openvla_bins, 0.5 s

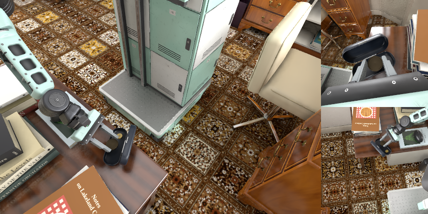R -176 126 658, 67 62 40, -36 75 -55, 43. Camera 674, 3 -58 -81

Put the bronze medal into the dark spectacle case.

132 141 145 128 128 128 85
